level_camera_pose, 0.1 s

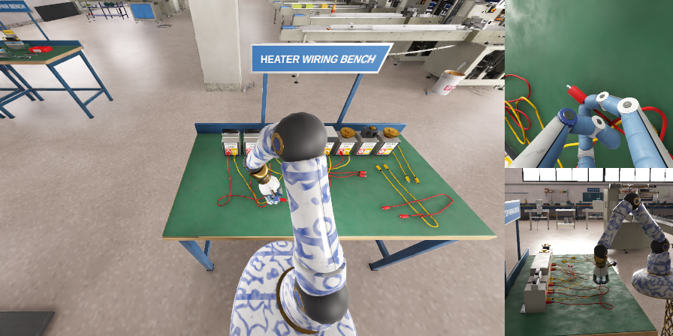R 120 677 404, 47 88 -9, -86 48 16, 14, tips 0 28 102, 6 -1 140, -11 -1 146. Base. Head 0 49. Camera 711, 0 75 66, 100 0 0
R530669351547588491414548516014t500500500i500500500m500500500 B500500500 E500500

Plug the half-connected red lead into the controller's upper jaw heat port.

R541667354548588500412548498000i492499495m507499497
